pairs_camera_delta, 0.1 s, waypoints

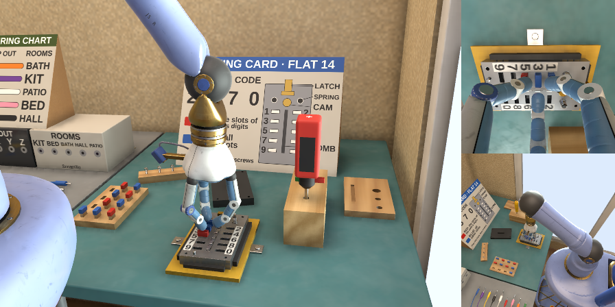R -38 118 767, -1 93 37, 69 -26 67, 17, tips 0 -17 146, 16 9 145, -12 7 145. Base. Camera 1197, -4 -93 -36

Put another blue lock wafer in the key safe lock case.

position x=+0 y=+1 z=+0 rotation rx=-0.2 ry=+0.2 rz=-0.7 grip=-1 thumb thumb_x=+0 thumb_y=-1 thumb_z=+0 index index_x=-1 index_y=+0 index_z=+0 middle middle_x=+0 middle_y=+1 middle_z=+0 | base forward=+0 left=+0 turn_left=+0.0
